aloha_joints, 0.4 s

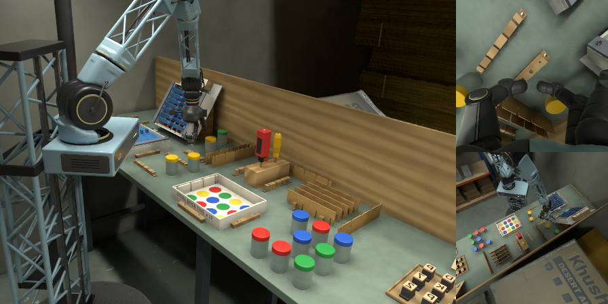R joints -38 37 26 120 -36 27 8, 359 493 75, 4 6 -100, 13 99 6, 16, tips 0 -21 158, 30 125 157, 0 19 160, -30 124 157. Torso joints 564. Base. Camera 480 -1136 672, 2 93 -37, 100 0 6
[-0.659, 0.638, 0.448, 2.093, -0.629, 0.464, 0.146, 0.10, 0.000, -0.021, 0.158, 0.030, 0.125, 0.157, 0.000, 0.019, 0.160, -0.030, 0.124, 0.157, 0.564, 0.000, 0.000, 0.000]

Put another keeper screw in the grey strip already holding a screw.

[-0.712, 0.680, 0.387, 2.094, -0.674, 0.405, 0.194, 0.10, 0.000, -0.020, 0.158, 0.030, 0.125, 0.156, 0.000, 0.018, 0.160, -0.030, 0.124, 0.157, 0.564, 0.000, 0.000, 0.000]
